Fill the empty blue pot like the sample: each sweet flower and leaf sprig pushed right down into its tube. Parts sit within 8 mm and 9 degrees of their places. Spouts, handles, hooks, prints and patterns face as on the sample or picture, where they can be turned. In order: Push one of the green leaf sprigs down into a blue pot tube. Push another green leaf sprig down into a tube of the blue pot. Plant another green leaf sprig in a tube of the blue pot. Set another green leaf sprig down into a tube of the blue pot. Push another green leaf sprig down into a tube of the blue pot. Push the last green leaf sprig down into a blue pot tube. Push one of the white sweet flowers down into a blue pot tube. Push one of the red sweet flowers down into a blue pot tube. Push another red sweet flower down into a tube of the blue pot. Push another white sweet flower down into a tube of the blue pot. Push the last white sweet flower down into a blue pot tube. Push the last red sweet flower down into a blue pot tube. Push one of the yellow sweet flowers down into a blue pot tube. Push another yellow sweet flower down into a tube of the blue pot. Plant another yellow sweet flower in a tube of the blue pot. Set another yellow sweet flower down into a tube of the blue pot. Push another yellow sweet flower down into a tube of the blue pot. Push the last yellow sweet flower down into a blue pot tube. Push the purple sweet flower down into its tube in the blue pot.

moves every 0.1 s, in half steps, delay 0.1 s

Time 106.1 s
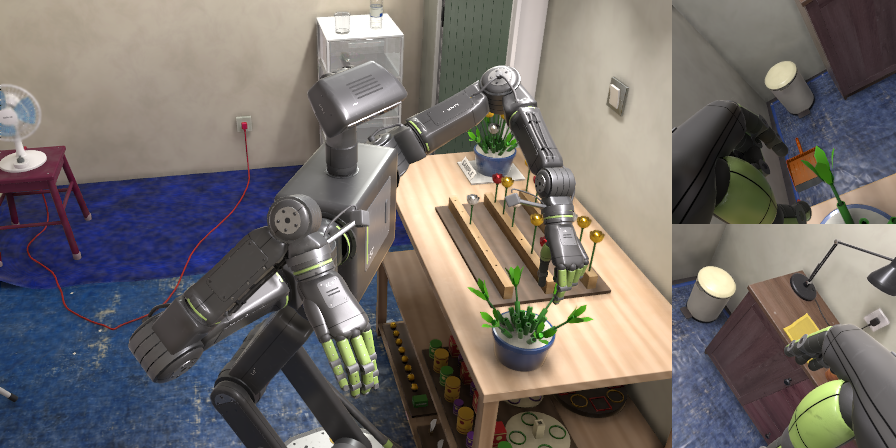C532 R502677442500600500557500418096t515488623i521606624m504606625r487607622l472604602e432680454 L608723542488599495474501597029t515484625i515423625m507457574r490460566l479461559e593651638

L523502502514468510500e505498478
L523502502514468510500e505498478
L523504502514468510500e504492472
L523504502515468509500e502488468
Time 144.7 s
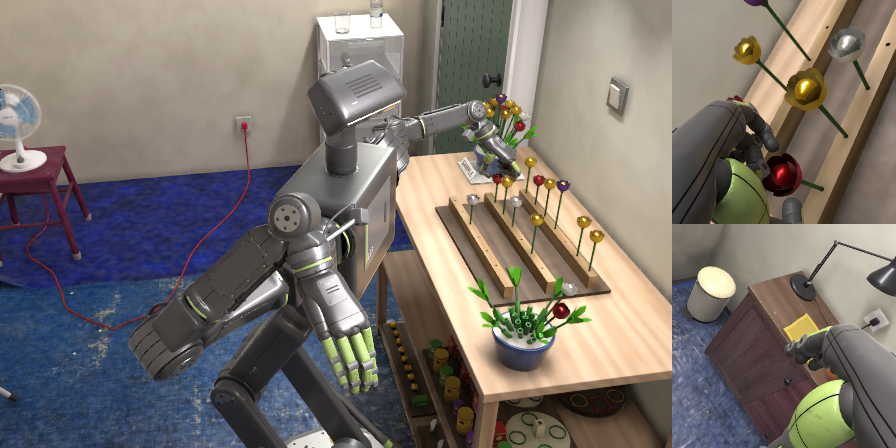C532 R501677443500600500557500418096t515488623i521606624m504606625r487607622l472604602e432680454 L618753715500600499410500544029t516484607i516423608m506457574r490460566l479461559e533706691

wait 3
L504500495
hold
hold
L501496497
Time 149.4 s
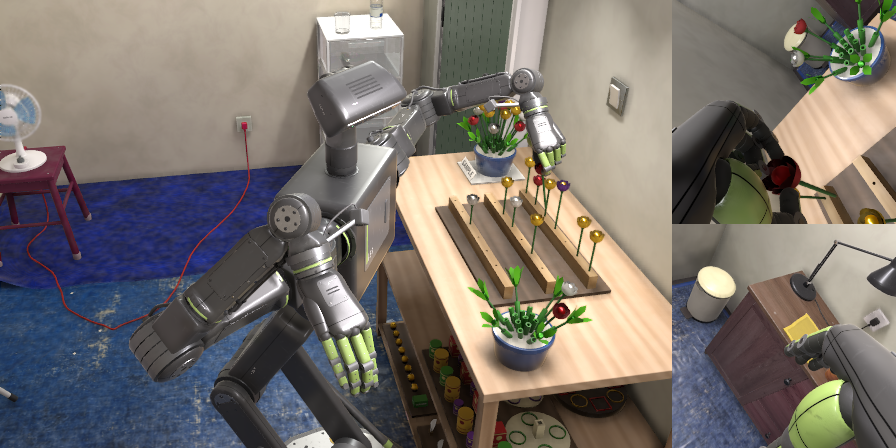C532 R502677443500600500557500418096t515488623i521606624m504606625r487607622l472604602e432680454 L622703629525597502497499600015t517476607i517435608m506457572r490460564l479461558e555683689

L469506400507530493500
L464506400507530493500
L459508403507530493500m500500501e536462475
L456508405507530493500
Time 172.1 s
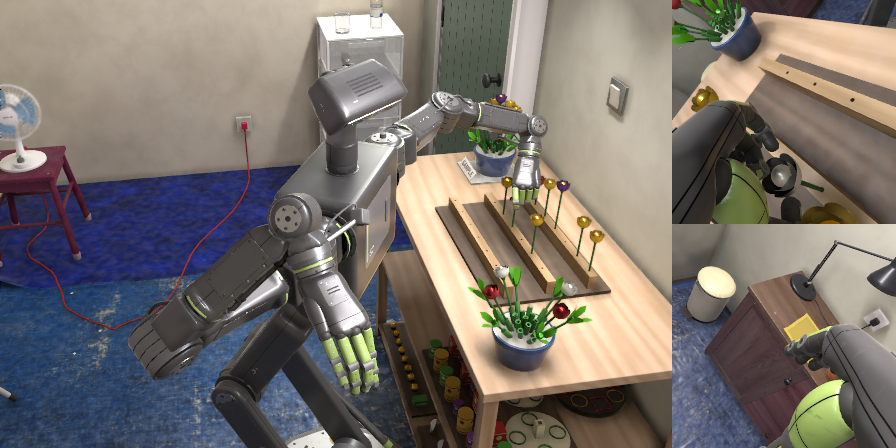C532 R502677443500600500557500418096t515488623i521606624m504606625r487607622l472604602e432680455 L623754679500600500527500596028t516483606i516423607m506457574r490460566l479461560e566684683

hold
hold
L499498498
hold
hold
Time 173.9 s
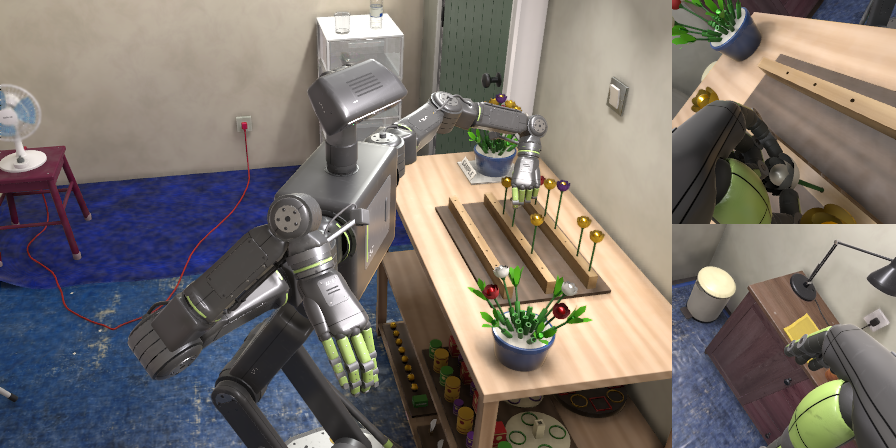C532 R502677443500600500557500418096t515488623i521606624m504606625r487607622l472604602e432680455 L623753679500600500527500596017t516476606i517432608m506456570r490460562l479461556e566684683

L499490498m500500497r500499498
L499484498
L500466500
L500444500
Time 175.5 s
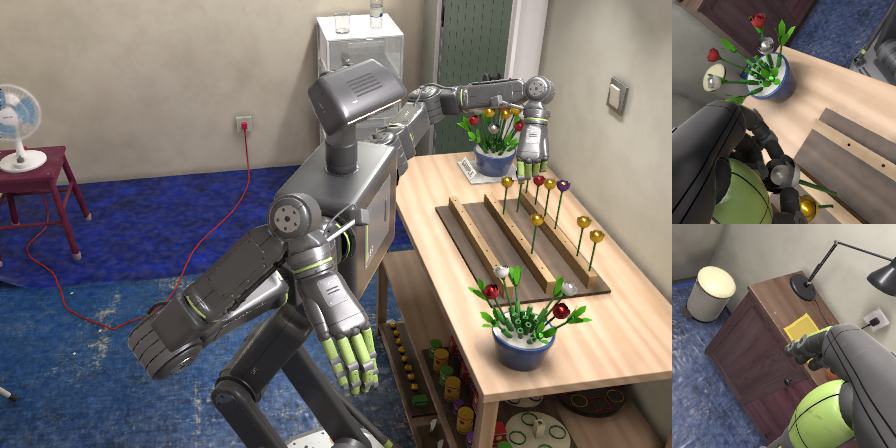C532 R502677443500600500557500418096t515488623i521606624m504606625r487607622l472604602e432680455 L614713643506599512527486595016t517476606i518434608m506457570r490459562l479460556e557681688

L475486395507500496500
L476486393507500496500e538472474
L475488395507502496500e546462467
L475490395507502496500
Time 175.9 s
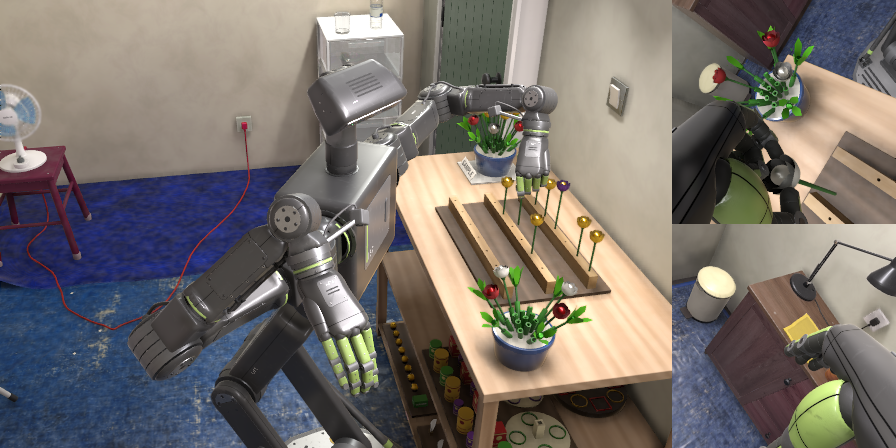C532 R502677443500600500557500418096t515488623i521606624m504606625r487607622l472604602e432680454 L609710620510598519528479594016t517476606i518434608m506457571r490460564l478460558e565677684

L475494395506500499500
L475494395506500499500
L475496395507500496500e557452432
L475498395507502496500e555448421
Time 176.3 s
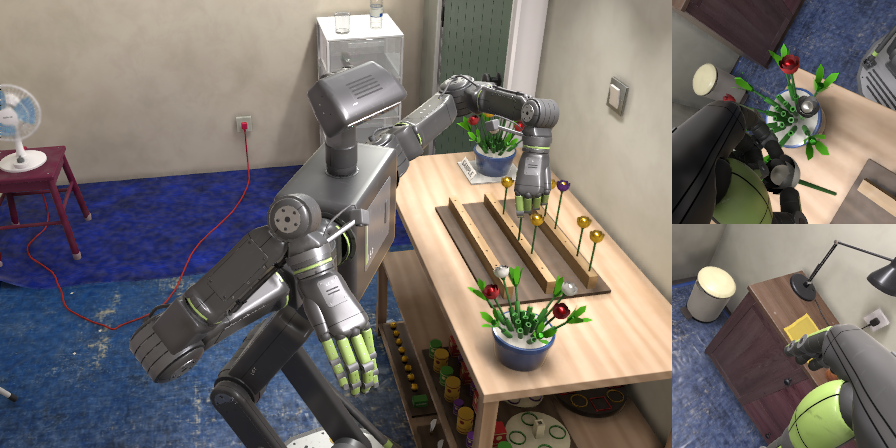C532 R502677443500600500557500418096t515488623i521606624m504606625r487607622l472604602e432680454 L603708597512596525528473592016t517476606i518434608m506457571r490460564l478460558e577668673

L476500397507502496500
L475502395507500496500
L475506395507500496500
L476510397507502496500e534464392
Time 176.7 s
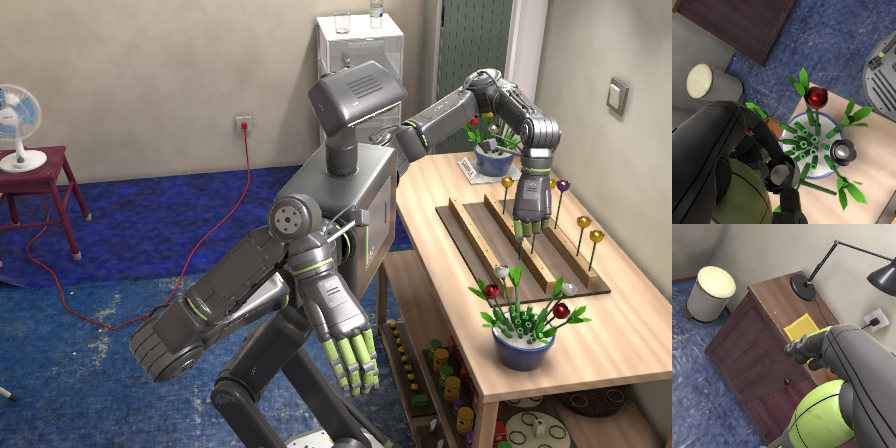C532 R502677443500600500557500418096t515488623i521606624m504606625r487607622l472604602e432680454 L597708570516594532527465590016t517476606i518434608m506457571r490460564l478460558e591656647

L477512399507502496500e525466388
L477516399507500496500e519476382
L477524402507500496500
L481534408507502496500
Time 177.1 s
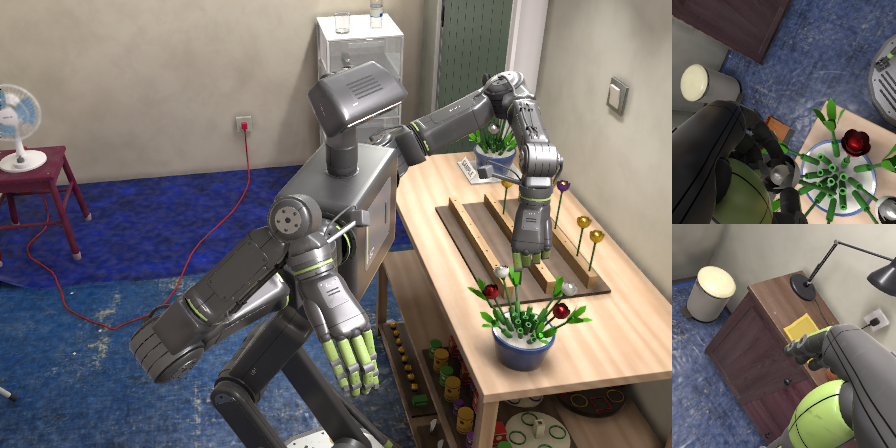C532 R502677442500600500557500418096t515488623i521606624m504606625r487607622l472604602e432680454 L592712547518591538527459587016t517476606i518434608m506457571r490460564l478460558e596651621

L489554432504502495500
L497570462e507524446
L506566494
L508546516500500500500
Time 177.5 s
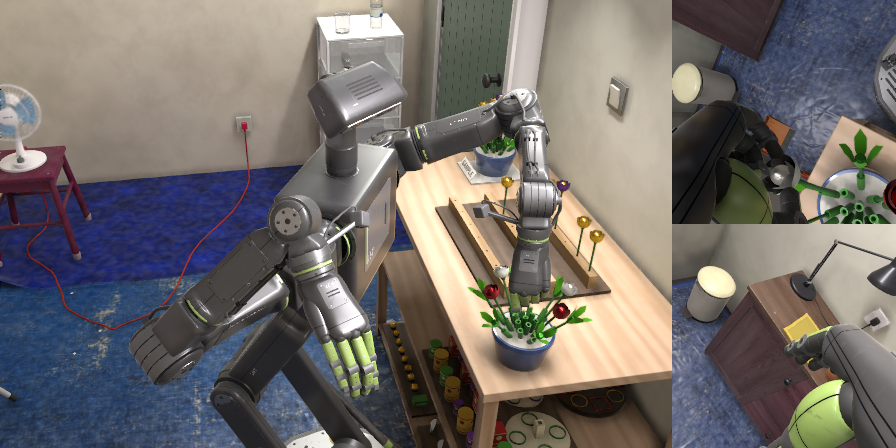C532 R502677442500600500557500418096t515488623i521606624m504606625r487607622l472604602e432680454 L590723534521589541526455585016t517476606i518434608m506457571r490460564l478460558e597654609

L506522517
L500506507
hold
hold
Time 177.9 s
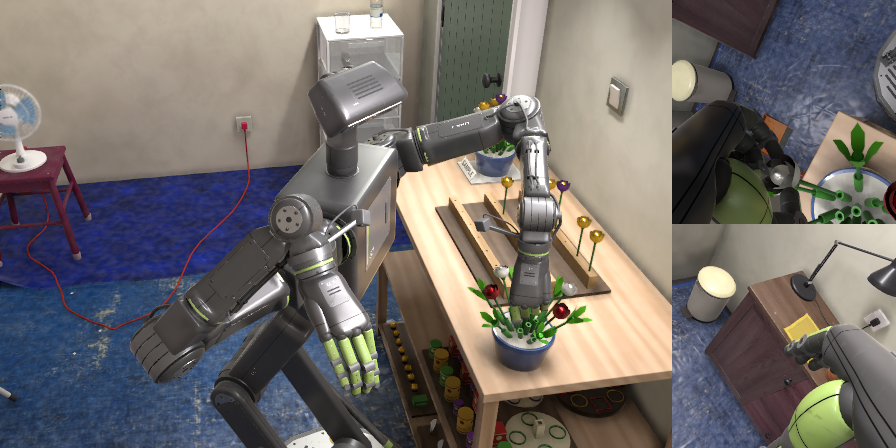C532 R502677443500600500557500418096t515488623i521606624m504606625r487607622l472604602e432680454 L591730536520589541526455585016t517476606i518434608m506457571r490460564l478460558e599657609

hold
hold
L501498506
L500498507
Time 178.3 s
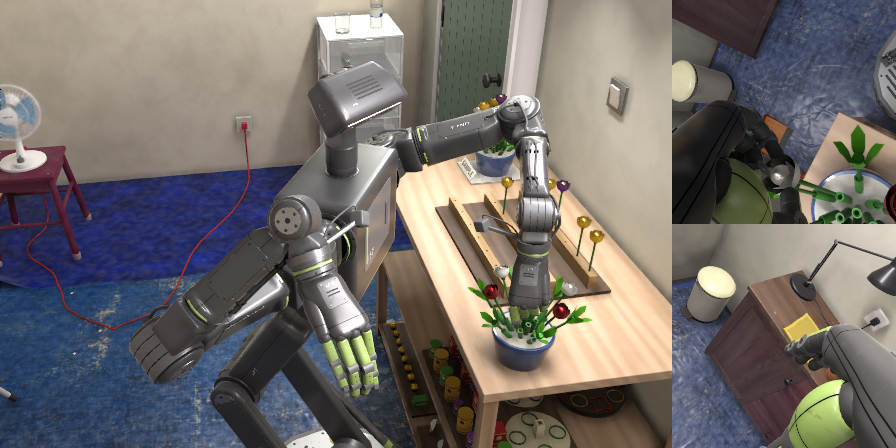C532 R502677442500600500557500418096t515488623i521606624m504606625r487607622l472604602e432680454 L591729536521589541526455585016t517476606i518434608m506457571r490460564l478460558e599657609

hold
L499498503
hold
hold
L500502504499500498500
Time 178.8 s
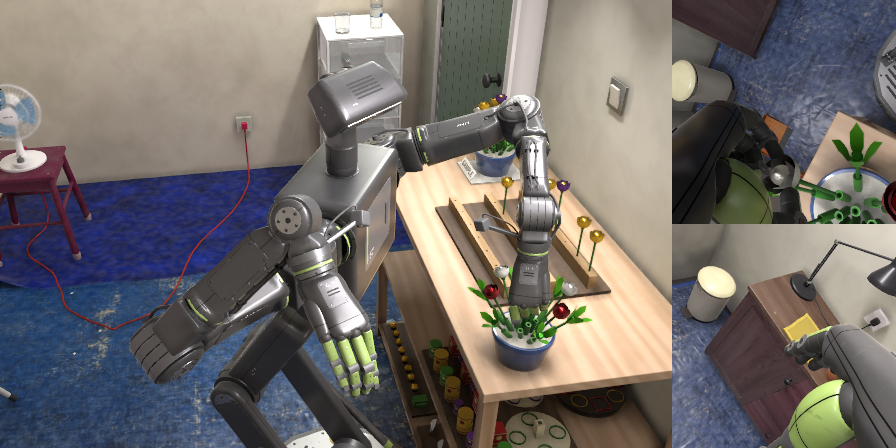C532 R502677442500600500557500418096t515488623i521606624m504606625r487607622l472604602e432680454 L591729537521589541526455585016t517476606i518434608m506457571r490460564l478460558e599657610

L500504504
L501506506
L501510509
L501512509
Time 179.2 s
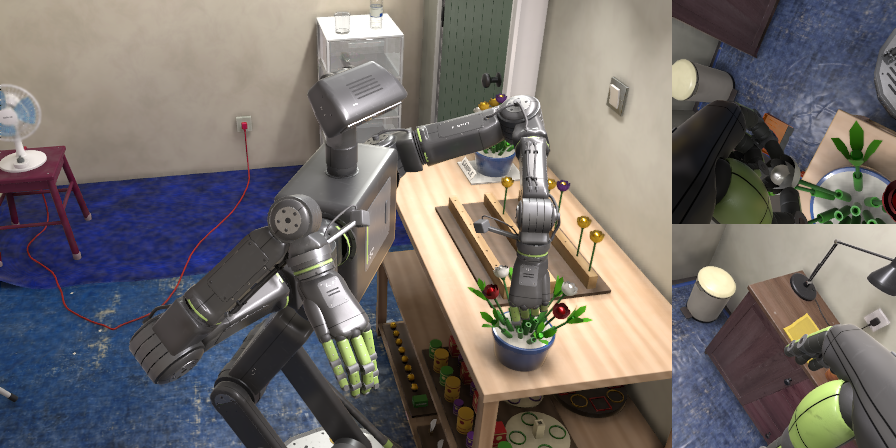C532 R502677442500600500557500418096t515488623i521606624m504606625r487607622l472604602e432680454 L592731537521589541526455585016t517476606i518434608m506457571r490460564l478460558e599658610

L503510508
hold
hold
Lt500499500l501500499
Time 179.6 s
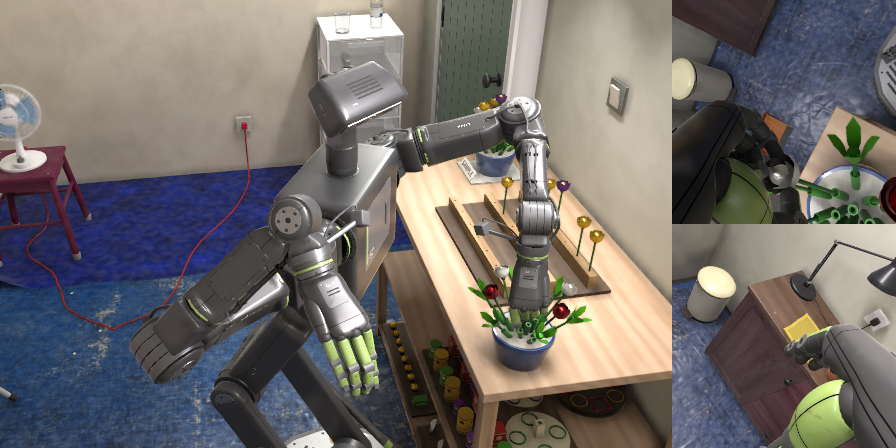C532 R502677442500600500557500418096t515488623i521606624m504606625r487607622l472604602e432680454 L592733538521589541526455585015t517475607i518434608m506457571r490460564l479460557e599659611

Li500502500
L499500503r500499499
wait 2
L498500504i500501500r500500501l500500501
hold
L499500503m500500501
hold
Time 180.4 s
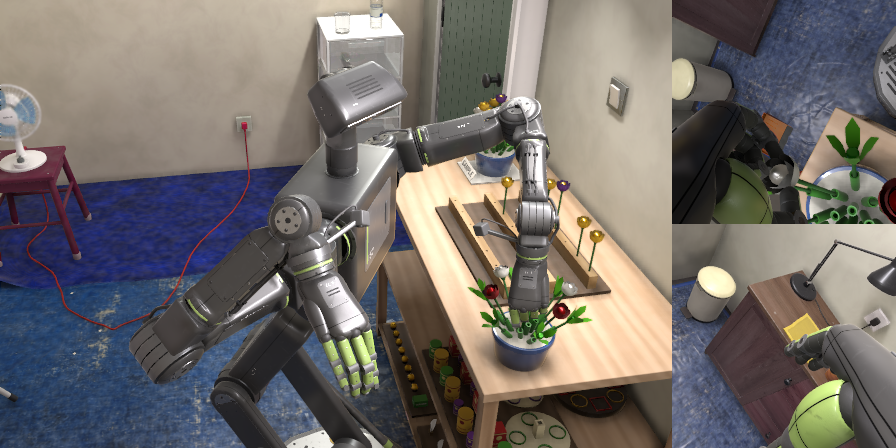C532 R502677442500600500557500418096t515488623i521606624m504606625r487607622l472604602e432680454 L592733538521589541526455585015t517475607i517434608m506457572r490459564l479460558e599659611

hold
L500504504t500499500i501502499
L501510506m500500498r500500499l500500499
L502516511t500497499i501503499r500500498l500500498
L504520514i500503499m500500498
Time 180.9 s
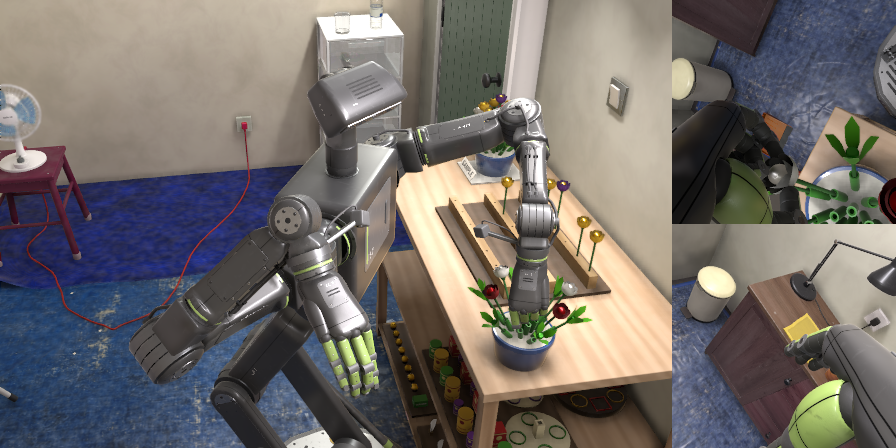C532 R502677442500600500557500418096t515488623i521606624m504606625r487607622l472604602e432680454 L592735539521589540526455585014t517474607i518435607m506456570r490459563l479460557e600660611

L507524515m500500499r500500498e503506508
L508524516m500500499l500500499
L506524517
L505524516
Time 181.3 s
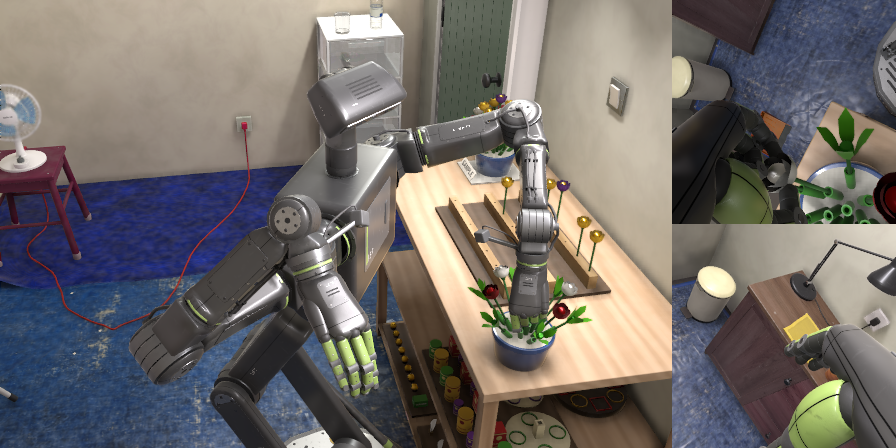C532 R502677442500600500557500418096t515488623i521606624m504606625r487607622l472604602e432680454 L594740541521589540526455585012t518473606i518435607m507456568r491459561l478460555e600662613

L502516511
L501508506
hold
hold
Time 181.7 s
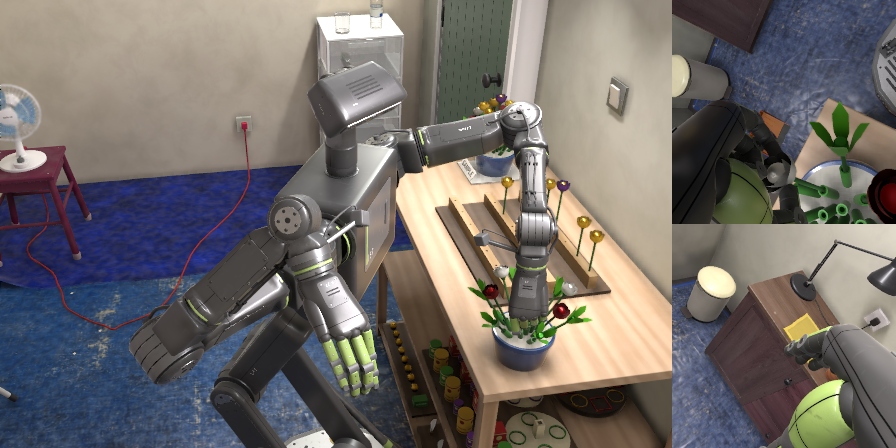C532 R502677442500600500557500418096t515488623i521606624m504606625r487607622l472604602e432680454 L594742542521589540526455585012t518473606i518435607m507456567r491459561l478460555e601663613

L500500504t499500500
Lt499500500i500501500
L499498503t500501500i500499500m500500501
L499496503t500503500i500496500m500499500
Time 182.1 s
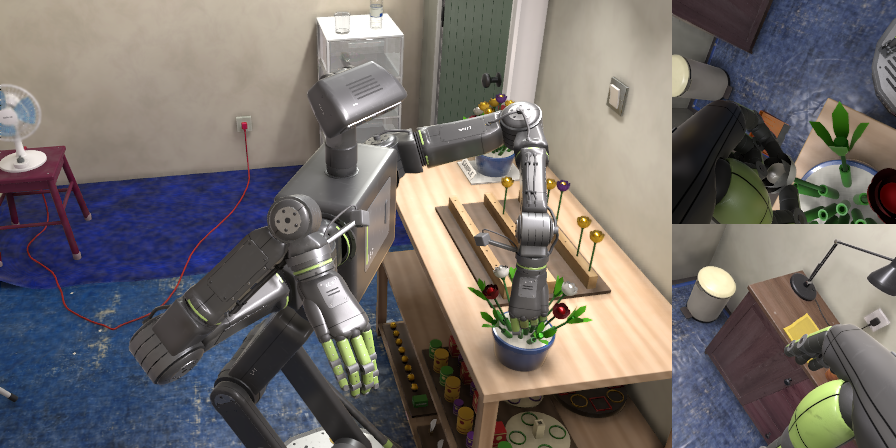C532 R502677442500600500557500418096t515488623i521606624m504606625r487607622l472604602e432680454 L594742542521589540526455585013t517474606i517435608m507456568r491459561l478460555e601663613

L498496501t500505501i500495500m500499500
L499490498t498510500i499489500m500500502r500500502l500500502
L494472490t498507500m500501505
L495452484t499504500r500501503
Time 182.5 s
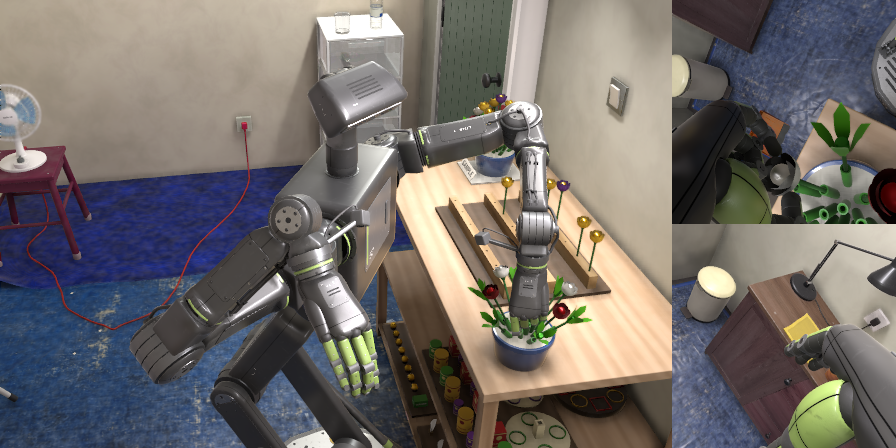C532 R502677443500600500557500418096t515488623i521606624m504606625r487607622l472604602e432680454 L594739541521589540526455585027t516482607i517424608m507456570r491459563l478460557e600662613

L520436497497496499500t500501500i499499500m500500504r500500502l500500502
L550432516493490497500r500500502e492472536
L572446540491482494500r499500502e492478556
L582464560490476492500l501501501e493490572
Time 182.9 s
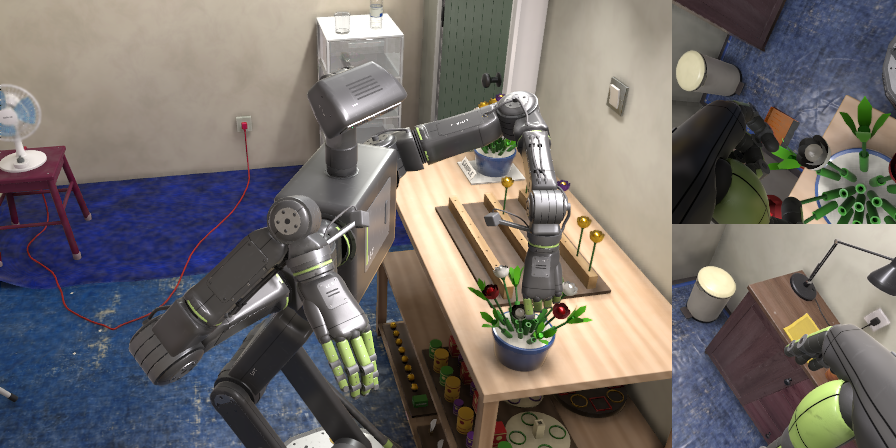C532 R502677442500600500557500418096t515488623i521606624m504606625r487607622l472604602e432680454 L601727541521590539521457588029t516483607i516423608m507456574r491460565l478460559e599658616

L582476572489472493500r500500501e490498579
L578482574488470491500
L573486577488470491500
L570490583488468491500
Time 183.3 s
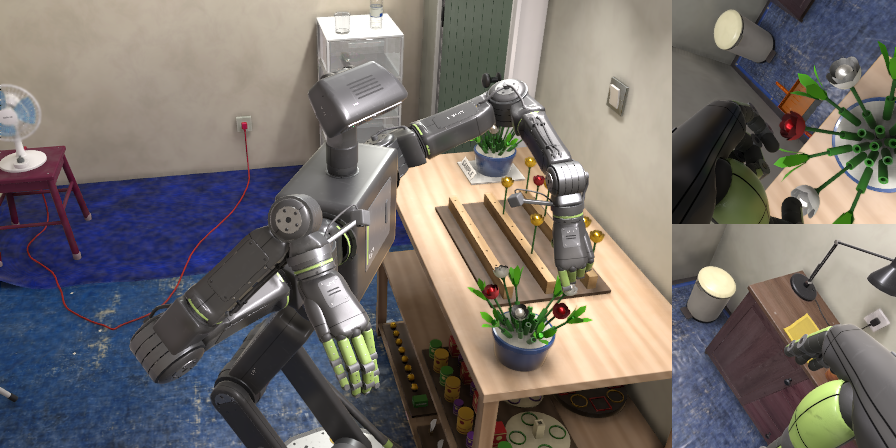C532 R502677443500600500557500418096t515488623i521606624m504606625r487607622l472604602e432680454 L618722557518592535499465594029t516483607i516423608m507456574r490460566l479461559e597657633

L566492588488468491500e476514579
L563494590488468491500e471512574
L559496593489468493500e469518571
L554498596489468493500e467522568
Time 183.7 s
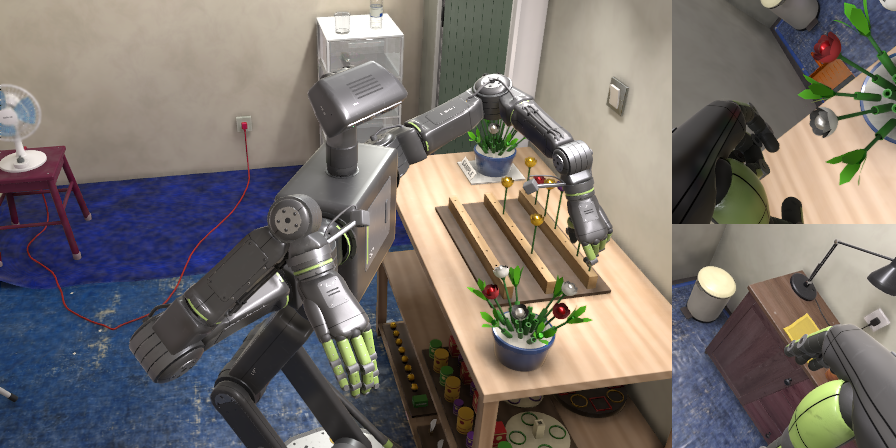C532 R502677443500600500557500418096t515488623i521606624m504606625r487607622l472604602e432680454 L633721575515594530474475593029t516483607i516423608m507456574r490460566l479461559e591660651

L551500598489468493500e464524564
L547500598490468495500e462524561
L543500600490468495500e462526556
L539502601490468495500e458526554
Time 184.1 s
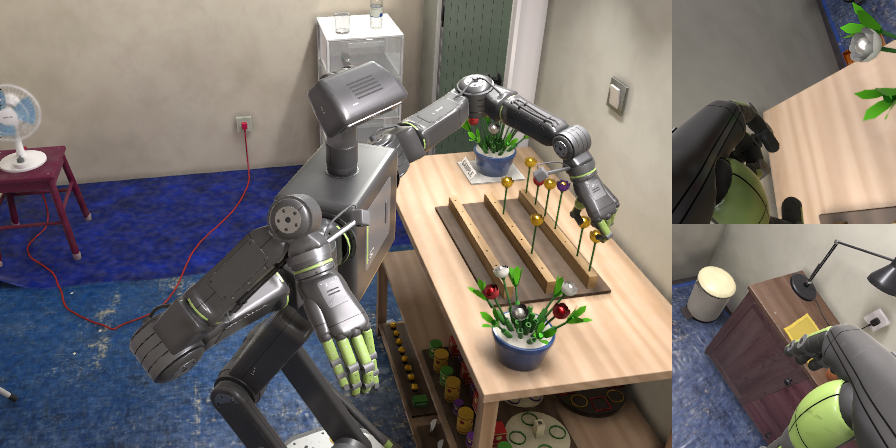C532 R502677443500600500557500418096t515488623i521606624m504606625r487607622l472604602e432680454 L644721597513596524450485586029t516483607i516423608m507456574r490460566l479461559e583666665

L534504604491466496500e458530550
L529504604491466496500e459530544
L527506605491468496500e459526540
L523506606491468496500e458522535
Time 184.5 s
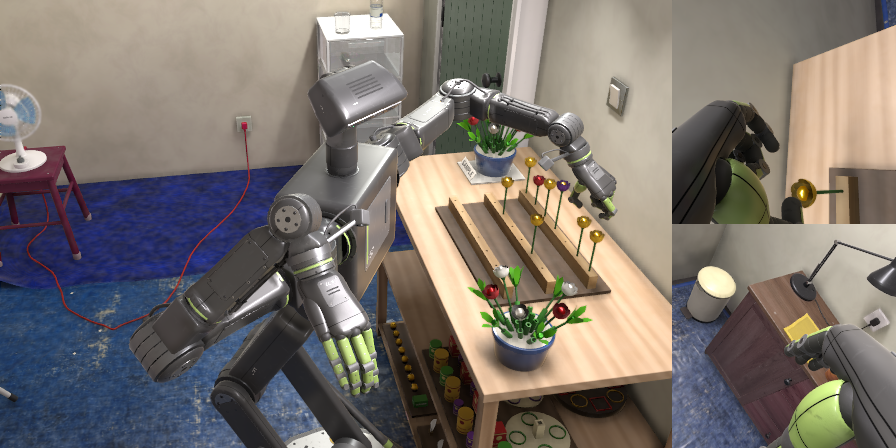C532 R502677443500600500557500418096t515488623i521606624m504606625r487607622l472604602e432680454 L651722619510598519430493571029t516483607i516423608m507456574r490460566l479461559e574672676

L518508606491466496500
L514508607492466498500
L511510609490466499500
L508512608490466499500
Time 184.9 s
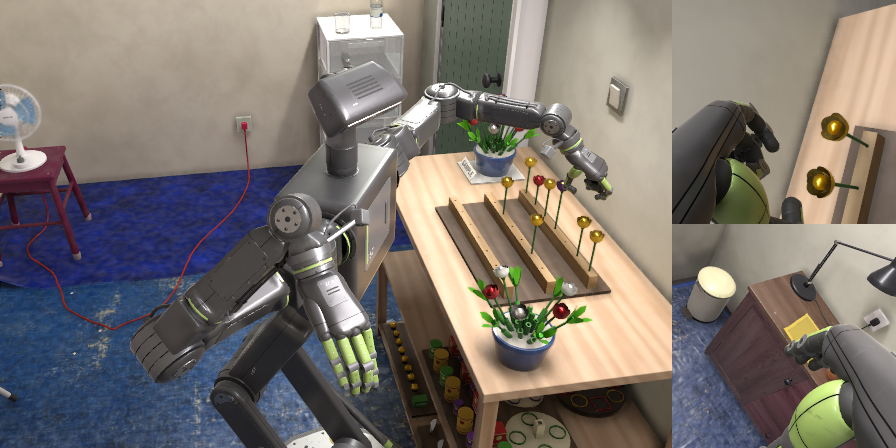C532 R502677443500600500557500418096t515488623i521606624m504606625r487607622l472604602e433680454 L655724643508599514414499551029t516483607i516423608m507456574r490460566l479461559e565678683

L502512607493466500500
L500512606493466500500
L497516605493468500500
L492518606494466501500
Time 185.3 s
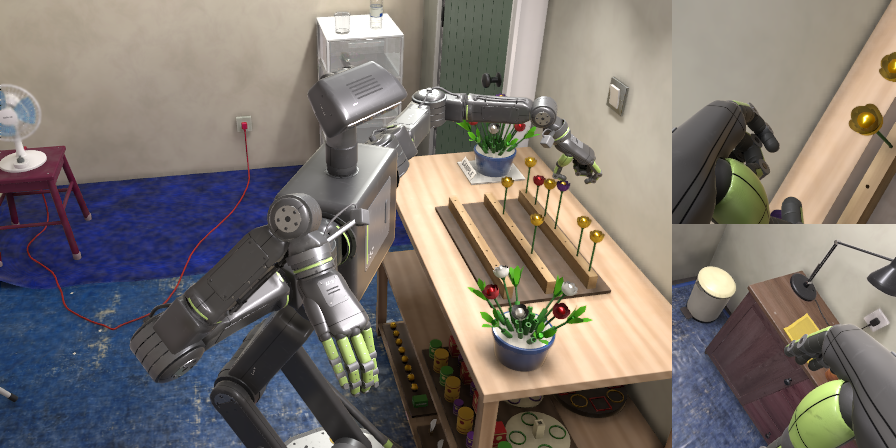C532 R502677443500600500557500418096t515488623i521606624m504606625r487607622l472604602e432680454 L656728669505600508403503525029t516483607i516423608m507456574r490460566l479461559e556684688

L487518604494466501500
L483522602494466501500
L480526601494466501500
L478530598494468501500
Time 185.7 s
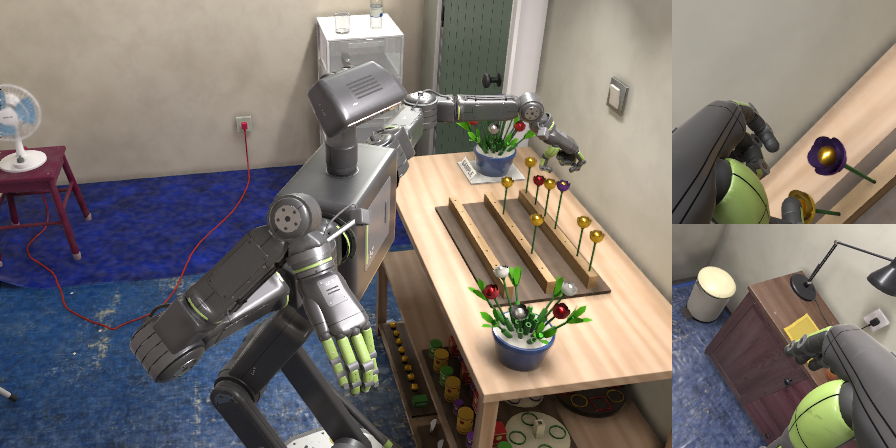C532 R502677443500600500557500418096t515488623i521606624m504606625r487607622l472604602e432680454 L653733689502600503400502502029t516483607i516423608m507456574r490460566l479461559e552686690

L477540592495474503500
L477546580497482502500
L483546553500490500500
L491542527
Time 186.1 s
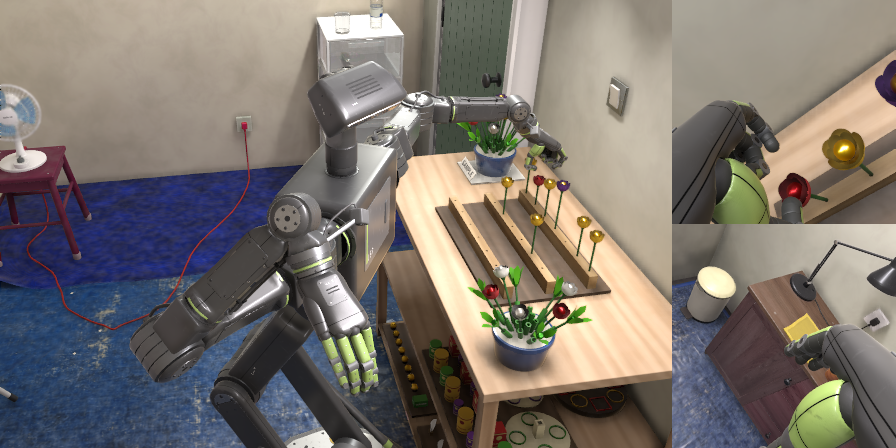C532 R502677443500600500557500418096t515488623i521606624m504606625r487607622l472604602e432680454 L647742708500600499401500484029t516483607i516423608m507456574r490460566l479461559e550687691

L496524509501498502500
hold
L501498497
hold
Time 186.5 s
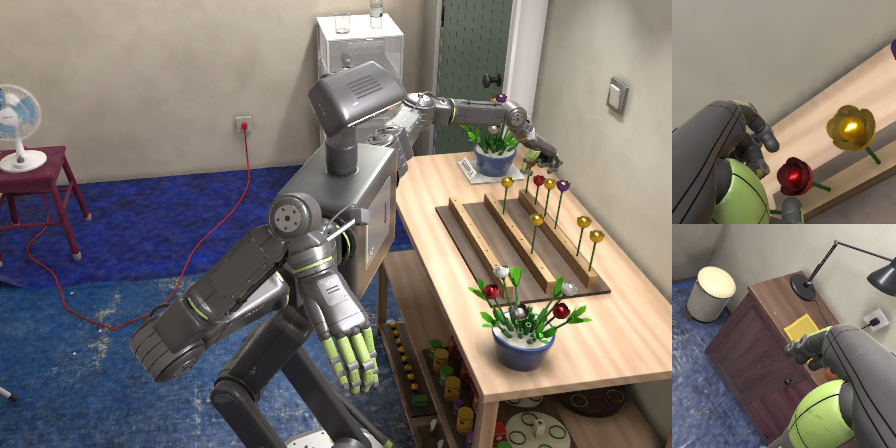C532 R502677443500600500557500418096t515488623i521606624m504606625r487607622l472604602e432680454 L647747711500600500401500483029t516483607i516423608m507456574r490460566l479461559e550687691

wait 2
L501496494
hold
L501496494
hold
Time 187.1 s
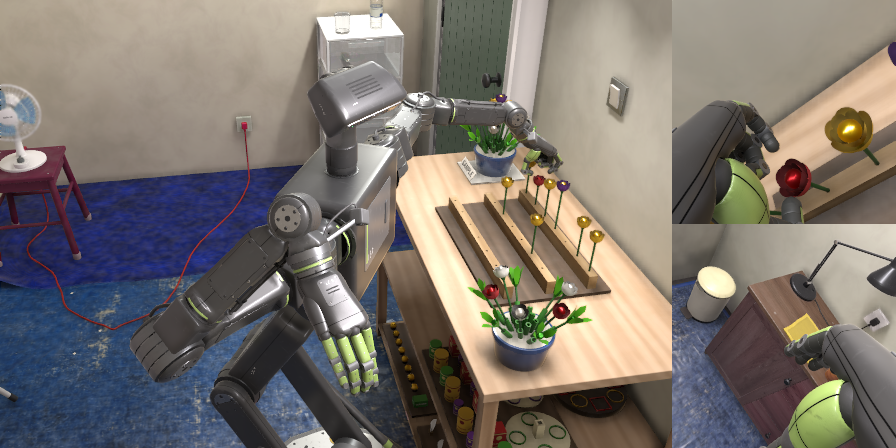C532 R502677443500600500557500418096t515488623i521606624m504606625r487607622l472604602e432680454 L647746710500600500401500483029t516483607i516423608m507456574r490460566l479461559e550687691

hold
L500500500
L502512503
L506524506
L505530504
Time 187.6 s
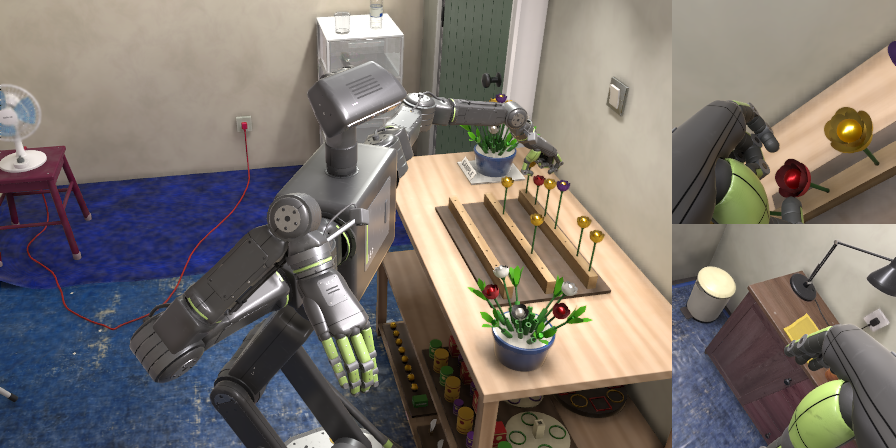C532 R502677443500600500557500418096t515488623i521606624m504606625r487607622l472604602e432680454 L647748711500600500401499483029t516483607i516423608m507456574r490460566l479461559e552687690

L503528501
L500518500
hold
L499498498
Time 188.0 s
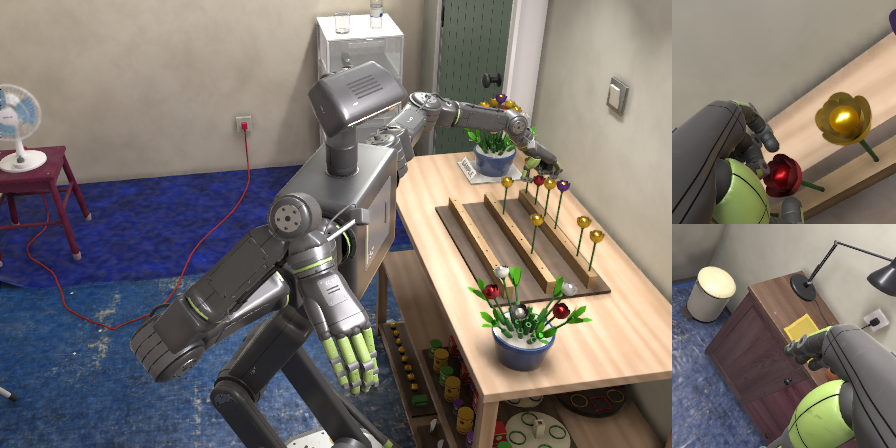C532 R502677443500600500557500418096t515488623i521606624m504606625r487607622l472604602e432680454 L648754711500600500401500483029t516483607i516423608m507456574r490460566l479461559e553686689

hold
hold
Lt501494500i501505500
hold
Li501505500
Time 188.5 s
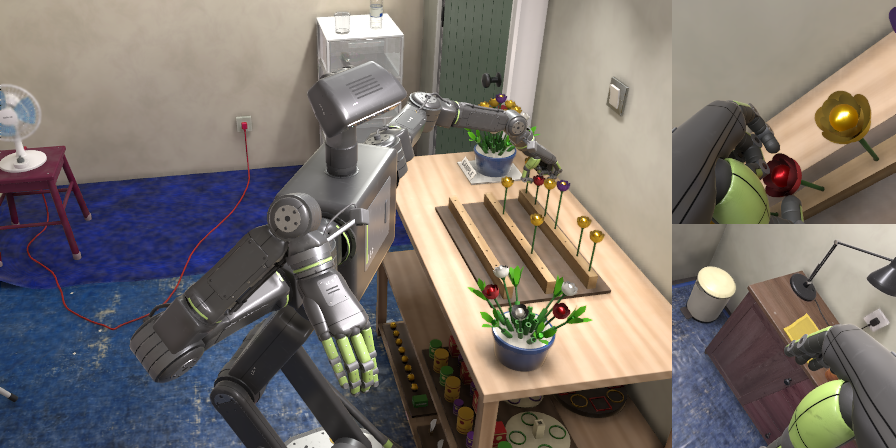C532 R502677443500600500557500418096t515488623i521606624m504606625r487607622l472604602e432680454 L648754711500600500401500483024t516480607i517426608m507456574r490460566l479461559e553686690

Li500505500
Li500504500
Lt500499500
Lt500497500i500501500
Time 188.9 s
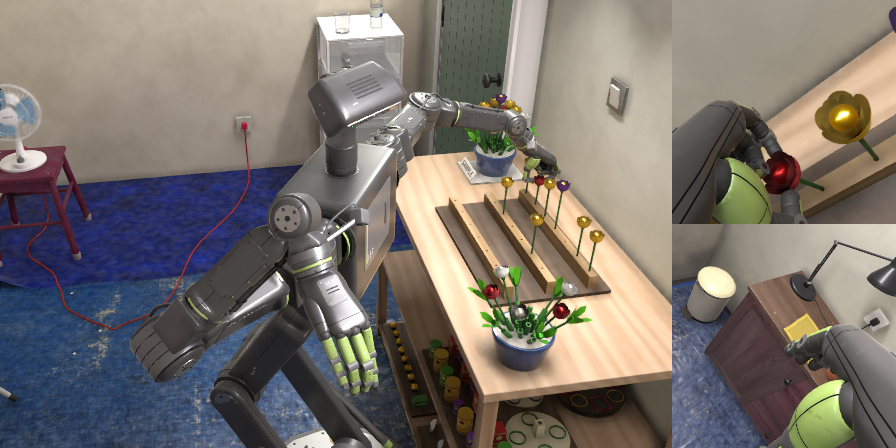C532 R502677443500600500557500418096t515488623i521606624m504606625r487607622l472604602e432680454 L648754711500600500401500483019t517477607i517431608m507456574r490460566l479461559e553686690

Lt500499499i501502499r500500499
Lt500499499i501503499m500500497r500500497l500500498
Lt500498499i500505499
Lt500497499i500504499m500500497r500500497l501500497
Lm500500497r500500497
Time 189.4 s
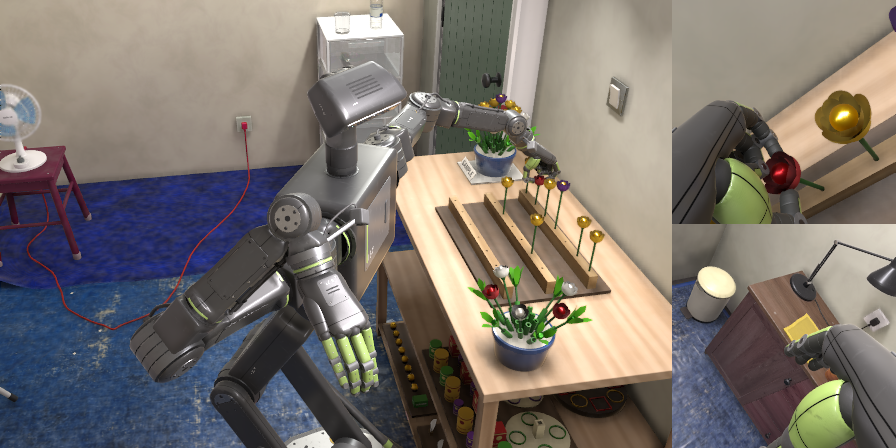C532 R502677443500600500557500418096t515488623i521606624m504606625r487607622l472604602e432680454 L648754711500600500401500483017t517476606i517433607m507456572r490460564l479461558e553686690

L501496497t500497499m500500497r500500497l501500498
L501490497m500500497l500499498
L501482497r499499498
L499464498t501500500
